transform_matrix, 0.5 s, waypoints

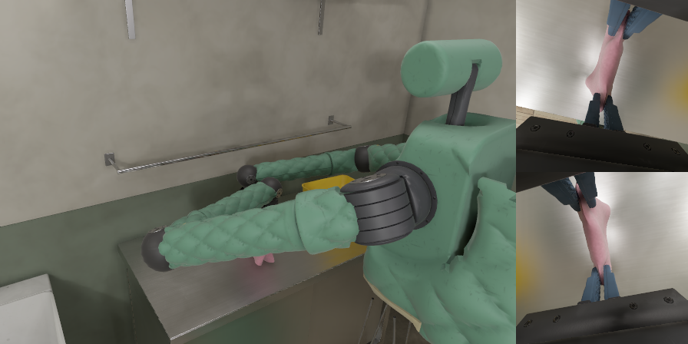R 775 29 131, -7 0 -100, 6 100 0, 8. L 666 35 131, 7 -1 -100, -6 -100 0, 9. Base. Camera -270 881 948, 70 -59 -40, -64 -77 3
right matrix: -0.996 0.055 -0.071 0.775 0.055 0.998 0.004 0.029 0.071 0.000 -0.997 0.131; gripper: 0.008
left matrix: 0.996 -0.057 0.067 0.666 -0.057 -0.998 -0.008 0.035 0.067 0.004 -0.998 0.131; gripper: 0.009
base: 0.000 0.000 0.000

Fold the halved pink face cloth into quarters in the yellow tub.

right matrix: -0.996 0.054 -0.071 0.775 0.054 0.999 0.005 0.029 0.071 0.001 -0.997 0.130; gripper: 0.005
left matrix: 0.996 -0.058 0.067 0.665 -0.058 -0.998 -0.007 0.034 0.068 0.004 -0.998 0.132; gripper: 0.004
